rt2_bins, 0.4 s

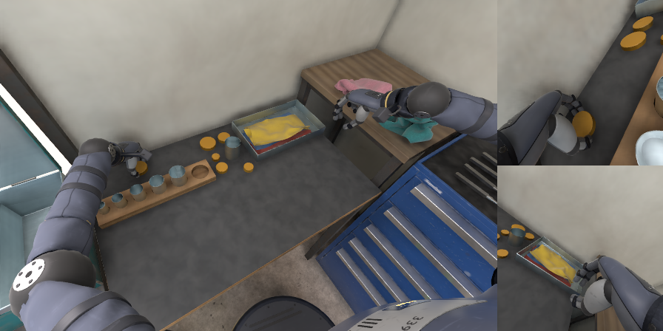R 559 -252 214, 21 4 -98, 96 19 21, 23, tips 15 28 125, 24 66 126, 6 65 125, -10 40 66, -21 39 60. L 710 356 15, 0 0 -100, -96 28 0, 44, tips 15 -17 124, 24 -76 125, 6 -76 125, -10 -40 59, -21 -40 54. Base. Camera 170 213 665, 55 -26 -80, -33 -94 8

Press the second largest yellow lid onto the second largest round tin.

0 128 128 128 128 128 128 195 128 128 128 128 128 128 128 128 128 128 128 128 128 128 128 127 127 134 128 128 128 176 128 128 128 128 128 128 128 128 128 128 127 127 128 127 127 128 128 128
